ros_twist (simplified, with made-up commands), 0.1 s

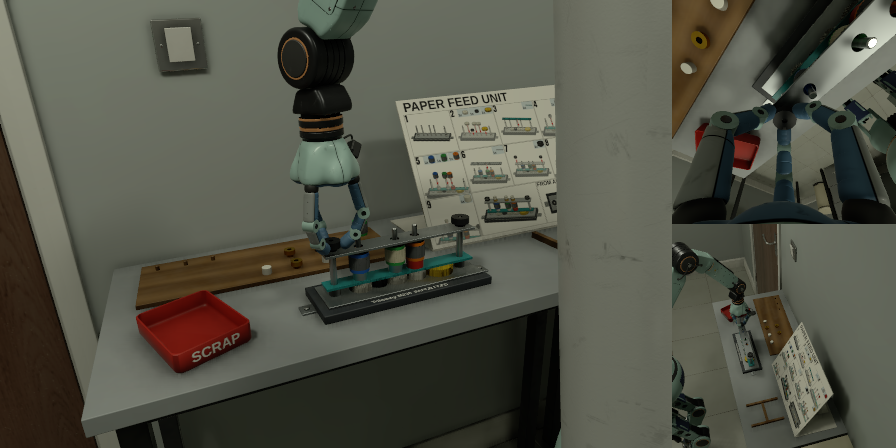R 403 168 106, 0 0 -100, -98 -19 0, 22, tips 0 -19 146, 18 9 146, -15 9 146. Base. Camera -199 371 357, 89 -32 -34, -36 -93 -7

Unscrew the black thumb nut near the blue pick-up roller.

twist: {linear: {x: -0.004, y: -0.002, z: 0.002}, angular: {x: 0.00, y: 0.00, z: 0.03}}
gripper: {position: 0.007}
thumb: {thumb_x: 0.000, thumb_y: 0.000, thumb_z: 0.000}
index: {index_x: 0.000, index_y: 0.000, index_z: 0.000}
middle: {middle_x: 0.000, middle_y: 0.000, middle_z: 0.000}
cmd_vel: {linear: {x: 0.000, y: 0.000}, angular: {z: 0.00}}
